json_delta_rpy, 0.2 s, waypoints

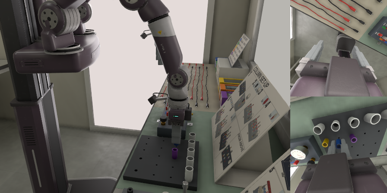R 442 -329 845, 1 -1 -100, -28 -96 0, 18. L 444 219 984, 0 0 -100, 0 -100 0, 94. Base. Camera 294 -1039 1297, 5 92 -38, 100 -6 -1

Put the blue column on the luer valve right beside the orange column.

{"right": {"position": {"x": 1.6, "y": 31.3, "z": 36.0}, "rotation": {"roll": 0.1, "pitch": 0.2, "yaw": 0.0}, "grip": 0.16}, "left": {"position": {"x": -0.6, "y": 0.1, "z": 0.2}, "rotation": {"roll": -0.1, "pitch": -0.1, "yaw": 0.0}}}
